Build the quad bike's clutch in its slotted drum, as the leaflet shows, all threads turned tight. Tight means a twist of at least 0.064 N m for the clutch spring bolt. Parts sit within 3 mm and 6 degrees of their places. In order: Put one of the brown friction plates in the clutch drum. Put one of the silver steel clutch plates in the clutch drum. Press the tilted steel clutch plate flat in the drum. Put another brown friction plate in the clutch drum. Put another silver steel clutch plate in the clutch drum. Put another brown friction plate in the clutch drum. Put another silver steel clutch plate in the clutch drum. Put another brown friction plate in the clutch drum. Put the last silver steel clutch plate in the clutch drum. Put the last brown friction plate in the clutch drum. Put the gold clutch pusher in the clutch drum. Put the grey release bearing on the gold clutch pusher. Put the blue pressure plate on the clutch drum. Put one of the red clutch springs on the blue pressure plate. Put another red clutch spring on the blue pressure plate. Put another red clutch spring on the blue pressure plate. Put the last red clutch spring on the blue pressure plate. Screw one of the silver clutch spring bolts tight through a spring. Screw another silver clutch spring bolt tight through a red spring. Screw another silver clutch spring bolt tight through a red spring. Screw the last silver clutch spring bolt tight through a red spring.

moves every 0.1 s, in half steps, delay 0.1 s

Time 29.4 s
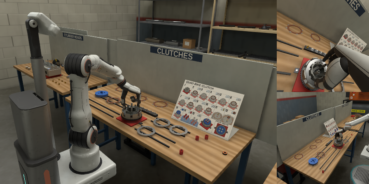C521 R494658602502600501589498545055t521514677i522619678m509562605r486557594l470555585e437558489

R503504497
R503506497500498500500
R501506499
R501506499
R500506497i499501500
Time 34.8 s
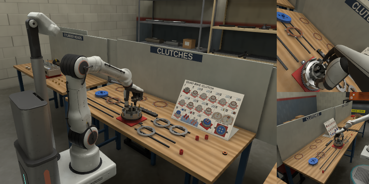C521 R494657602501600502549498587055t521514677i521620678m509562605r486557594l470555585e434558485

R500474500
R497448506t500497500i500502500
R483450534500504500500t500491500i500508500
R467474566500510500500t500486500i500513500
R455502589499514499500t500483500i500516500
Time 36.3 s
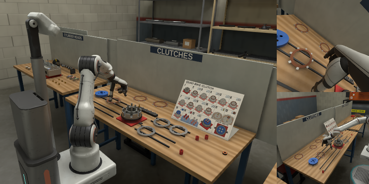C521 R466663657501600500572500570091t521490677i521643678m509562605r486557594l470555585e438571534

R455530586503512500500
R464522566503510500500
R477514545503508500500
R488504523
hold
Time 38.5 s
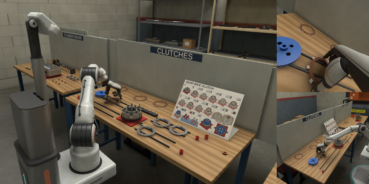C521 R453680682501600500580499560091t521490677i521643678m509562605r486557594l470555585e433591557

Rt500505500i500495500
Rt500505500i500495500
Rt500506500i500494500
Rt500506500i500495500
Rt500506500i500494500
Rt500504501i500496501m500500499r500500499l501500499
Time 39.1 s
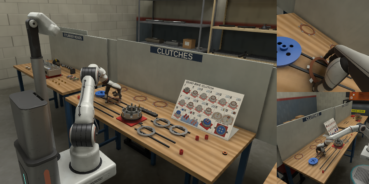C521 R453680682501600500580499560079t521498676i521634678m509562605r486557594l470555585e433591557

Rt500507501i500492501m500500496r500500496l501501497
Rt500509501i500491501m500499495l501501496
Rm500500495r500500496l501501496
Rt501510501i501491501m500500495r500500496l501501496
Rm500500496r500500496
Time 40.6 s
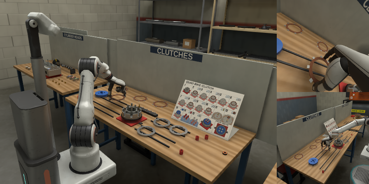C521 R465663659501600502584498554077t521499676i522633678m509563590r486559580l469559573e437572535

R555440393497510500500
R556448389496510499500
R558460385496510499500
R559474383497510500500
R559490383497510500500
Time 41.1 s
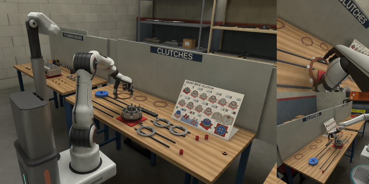C521 R480649629501600502589498546078t521499676i522633678m509564589r486560580l469559572e439561508

R556504389497510500500
R546512410496508499500
R533512437496506499500
R517506466
R506500489497502500500
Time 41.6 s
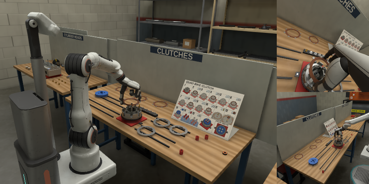C521 R493650604501600501592499540078t521499676i522633678m509564589r486560580l469559572e437558489

hold
R500500500
hold
hold
hold
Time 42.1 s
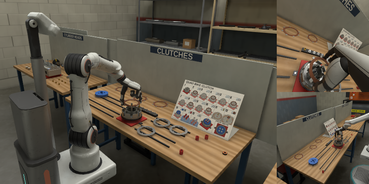C521 R494650603501600500592499539078t521499676i522633678m509564589r486560580l469559572e437558489

R501500499
hold
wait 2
R497520497
R497540497
R500544497
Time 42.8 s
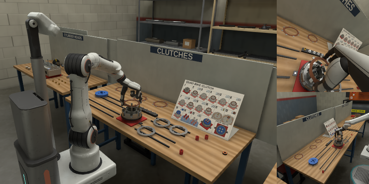C521 R494652603501600500592499539078t521499676i522633678m509564589r486560580l469559572e437558490

R500532497
R500524497
R500516497501498499500
R500510497
Rt501507501i500493501
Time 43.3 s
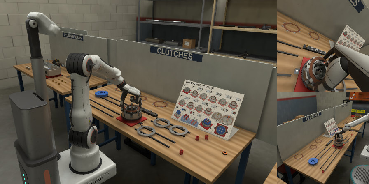C521 R494660603501600500592499539078t521499676i522633678m509564589r486560580l469559572e437558492

Rt500502500i500498500
Rt500499500i500501500
Rt500499500i500501500
Rt500498500i500502500
Rt500498500i500502500
Rt500494500i500506500m500499502r500499502l500499502
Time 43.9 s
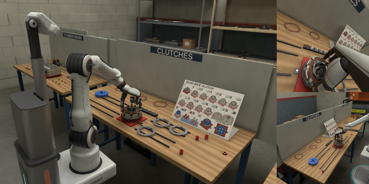C521 R494661602501600500592499540081t521497676i522635678m509564589r486560580l469559572e437558492

Rt500493500i500507500m500499508r501496504
Rt500496500m500497511r500498508l501497507
Rm500498511r500499506l501498504
Rm500499508r500500505l502497505
Rr500500503l501498504
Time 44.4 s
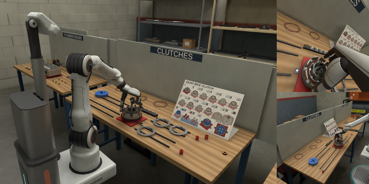C521 R494661602501600500592499540090t521491676i521643678m509561600r486557587l469556578e437558492

Rm500501503r500500503
Rr500500503l500500503
Rr500500503
R501496499r500500503l500501502
R501476499
R499454499l500501501
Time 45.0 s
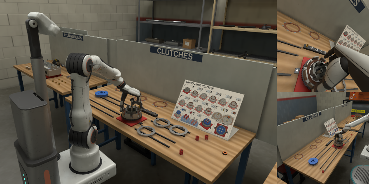C521 R494661602501600500592499540090t521491676i521643678m509562605r486557593l470555583e437558492

R499434499
R501428499
R501438499
R501456499
R500476500
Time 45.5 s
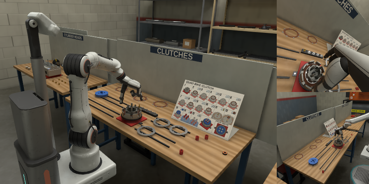C521 R494645602501600501592498539090t521491676i521643678m509562605r486557594l469556584e436558487

hold
hold
hold
hold
B500505500
B500515500
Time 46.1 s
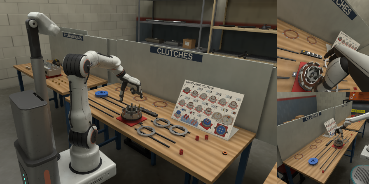C521 R494642603501600500592499539090t521491676i521643678m509562605r486557594l469556584e436558487

B499526500
B499536500
B498545500
B498553500
B498558500
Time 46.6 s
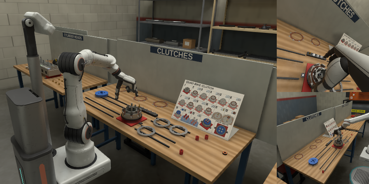C521 R483642614501600501592499540090t521491676i521643678m509562605r486557594l469556584e425558498

B499562500
B499565500
B498567500
B498566499
B498563499
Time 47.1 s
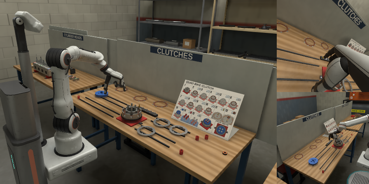C521 R460643639501600500592499540090t521491676i521643678m509562605r486557594l469556584e402558523

B498559500
B498553500
B499547500
B499538500
B499528500
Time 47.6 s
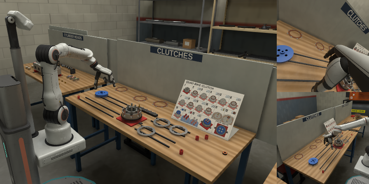C521 R438642662501600500592499539090t521491676i521643678m509562605r486557594l469556584e380558546

B499518500
B500508500
hold
hold
hold
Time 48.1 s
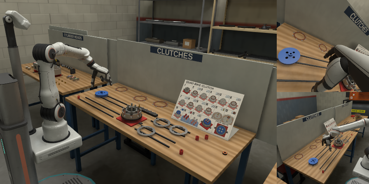C521 R432642668502600500592499539090t521491676i521643678m509562605r486557594l469556584e374558552

hold
hold
hold
R513488482500498500500t500499500
R529480463500496500500
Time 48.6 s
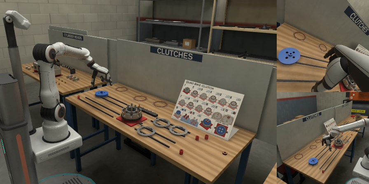C521 R432642668501600500592499539090t521491676i521643678m509562605r486557594l469556584e375558552

R551484435501494501500
R567498414500492500500
R577504402500492500500
R577504401500492500500
R577504402500492500500
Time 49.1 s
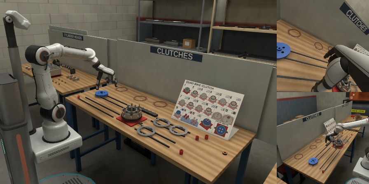C521 R447640650501600500589499545091t521490676i522643678m509562605r486557594l469556584e368559542

R578504400500490497500
R578504400500490497500
R577504402499492499500
R576506403499492499500
R577506402499490499500
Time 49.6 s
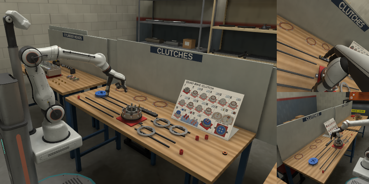C521 R468642623501600502585499553091t521490676i522643678m509562605r486557594l469556584e359560542

R577508404499490499500
R578514403499492499500
R577524404499492499500
R576532406499490499500
R570542411499490499500
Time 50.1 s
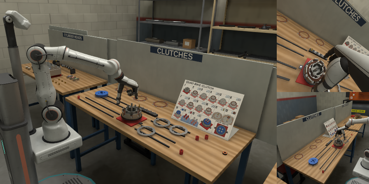C521 R490645596500600502580498561091t521490676i522643678m509562605r486557594l469556584e368558552

R567550414497492497500
R567560417497492497500
R566566418499492499500
R561566423499492499500
R557562430499494499500
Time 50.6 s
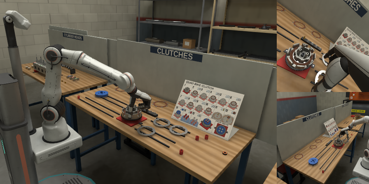C521 R509660573500600502574499567091t521490676i522643678m509562605r486557594l469556584e392560552

R544548445499496499500
R530534462
R513514482499498496500
hold
R497498503499500499500
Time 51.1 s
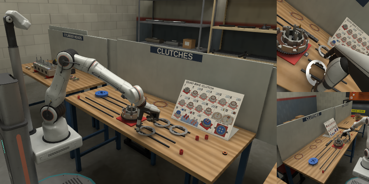C521 R520672559501600502571498570091t521490676i522643678m509562605r486557594l469556584e407564547

hold
R499502501
R497518500
R496536501
R496542501
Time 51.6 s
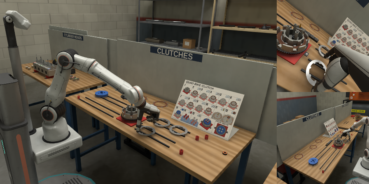C521 R520673559501600501571498570091t521490676i521643678m509562605r486557594l469556584e408565547

R497534500
R497518500
Rt501504500i500496500
Rt501506500i500493500
hold
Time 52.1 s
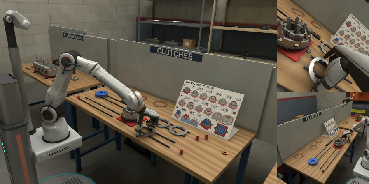C521 R520681559501600501571499570090t521490676i522642678m509562605r486557594l469556584e411566547

Rt500508501i500493501
Rt500509501i500493501
hold
Rt500508501i500495500
Rt500507501i500501500
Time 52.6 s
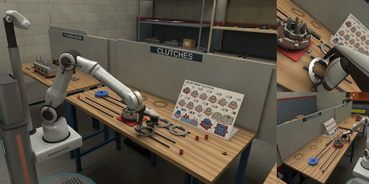C521 R520680559501600501571499570080t521496676i521633678m509562605r486557594l469556584e410566547

Rt500506501i500497500m500500499
Rt500509501i500494501m500500495r500500496l501500497
Ri500493501l501501496
Rt500509501i500493501m500500495r500500496
Rm500500496r500500496l501501496
Rm500500496r500500496
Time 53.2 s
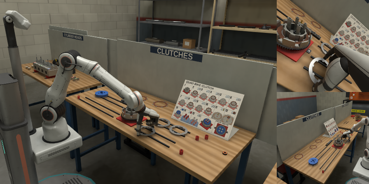C521 R519680559501600501571499570079t521497676i521632678m509562600r486557589l470557580e410566547

Rm500500496r500501496l500501497
R499500501t501509501m500500496r500501496l500501497
R494480508m500500496l500501497
R490454518500502500500m500501497r499501497l500501497
R479426535500504500500
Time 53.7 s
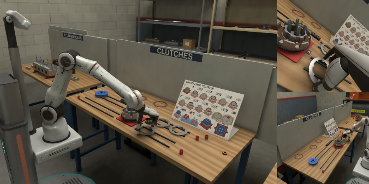C521 R519678560501600501571499570078t521498676i521632678m509562593r486558584l470558575e409565547

R467410552500504500500m500501499r499502498
R460404562500504500500
R457404570500506500500
R450418583500506500500
R444440594500506500500
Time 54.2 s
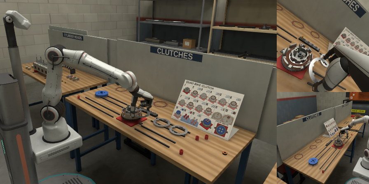C521 R511656574501600501574498567078t521498676i521632678m509563592r486560581l469559574e391559552

R441470597500508503500
R441494597500508503500
R453508577
R467510552503504500500
R484506527t499508501
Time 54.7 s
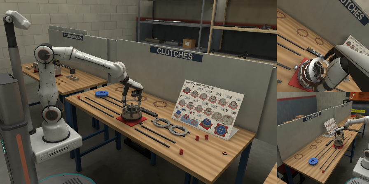C521 R495649600501600500579499562078t522498676i521632678m509563592r486560581l469559574e375558553

hold
hold
hold
R501522496
R504542493
